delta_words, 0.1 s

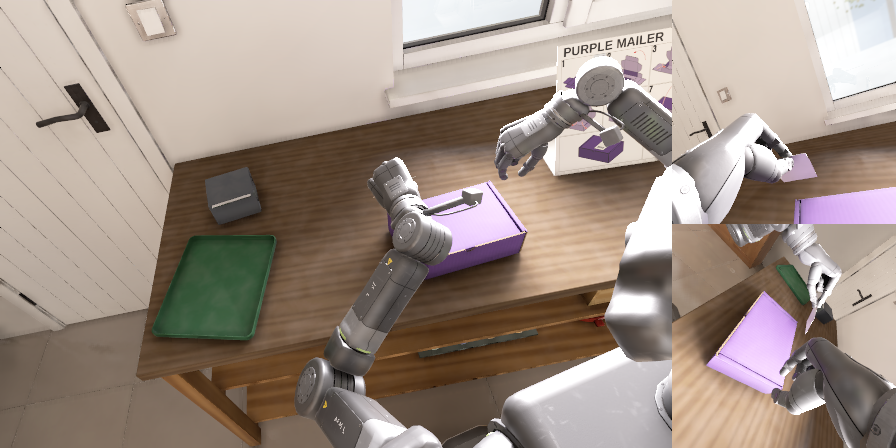R 287 622 630, -1 99 14, -99 1 -13, 11, tips 15 28 125, 15 65 126, 6 44 74, -10 40 66, -22 39 60. L 49 585 606, 7 72 70, 40 62 -67, 0, tips 15 -39 124, 17 -48 125, 6 -45 62, -10 -43 56, -22 -41 51. Base. Camera 770, -11 75 65, 99 14 0

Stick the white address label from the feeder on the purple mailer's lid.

R right 0 tipaway 0 open 1t500500500i500501500m500500499l500500500 L right 67 near 15 ccw 1 tipright 2t504479491i504519491m500500500r500500500l500500500 B500500500
